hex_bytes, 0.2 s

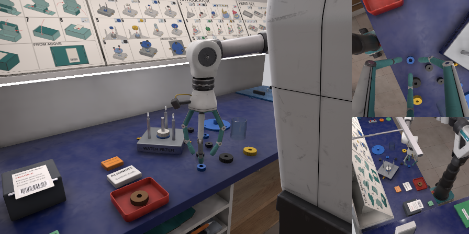R 73 355 636, 1 100 0, 18 0 98, 54, tips 0 -34 200, 28 17 199, -29 17 200. Base. Camera 408, -1 35 94, 100 2 0

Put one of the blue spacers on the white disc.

7FD80280A800800800B10800800800800800800800800800800800800
